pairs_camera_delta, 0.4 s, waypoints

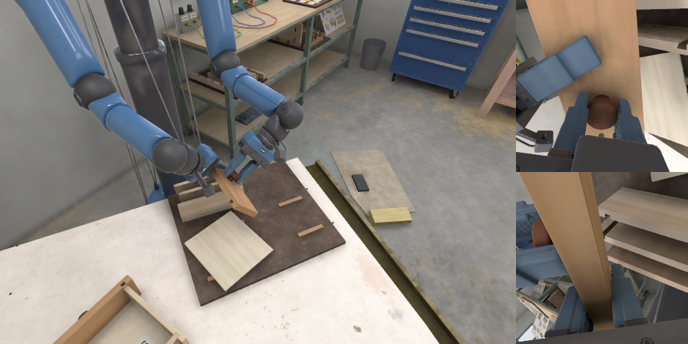R -118 -10 860, 34 12 93, -69 71 16, 22. L -68 8 826, -68 71 16, 68 54 50, 30. Base. Camera 1511, 0 -71 -70

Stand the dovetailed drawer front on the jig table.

R: position x=+0 y=+0 z=-1 rotation rx=-0.1 ry=+0.1 rz=-0.2 grip=-22 | L: position x=+0 y=+0 z=+0 rotation rx=-34.1 ry=+35.6 rz=+7.7 grip=-6
